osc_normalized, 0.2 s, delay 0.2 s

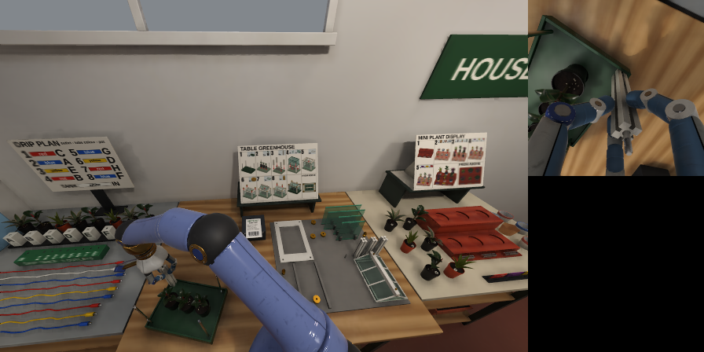R 384 483 132, 3 -2 -100, 98 -18 4, 17, tips 0 -10 145, 18 10 146, -16 8 146. Base. Camera 28 143 805, 81 -8 -58, -9 -100 0

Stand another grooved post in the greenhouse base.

[0.006, -0.092, 0.246, 0.004, 0.005, -0.048, 0.43, 0.000, -0.024, 0.003, 0.006, 0.000, 0.003, -0.009, 0.004, 0.003, 0.000, 0.000, 0.000]
